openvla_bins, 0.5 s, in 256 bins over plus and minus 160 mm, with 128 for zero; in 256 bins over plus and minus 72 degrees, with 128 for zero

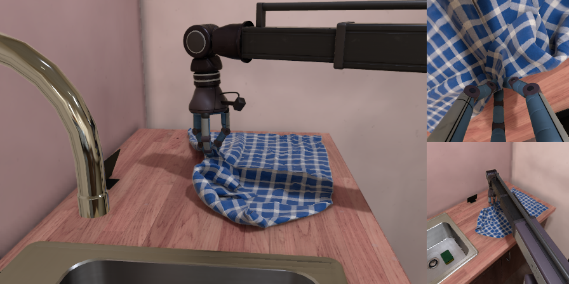R -3 17 955, 7 96 28, -95 15 -27, 4, tips 0 -4 148, 11 8 147, -10 7 148. Camera 369, -1 -95 -30

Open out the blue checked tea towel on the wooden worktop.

75 118 132 122 134 109 0 128 128 128 128 128 128 128 128 128
